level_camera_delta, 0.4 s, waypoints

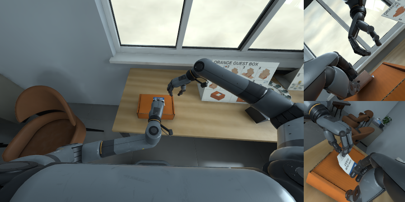R 149 499 410, -1 100 -3, -100 -1 7, 30, tips 17 24 124, 26 70 124, 6 70 125, -15 70 121. L 43 531 349, 2 72 70, -17 69 -71, 0, tips 17 -39 123, 24 -52 123, 6 -50 125, -14 -43 57. Base. Head 1 55. Camera 1433, 0 82 58, 100 0 0

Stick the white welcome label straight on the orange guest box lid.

R497505500499496499501t500499500i500500500m500500499r500500500 L500510496500500500500t500492497i500506498m500506497r500500500 B500500500
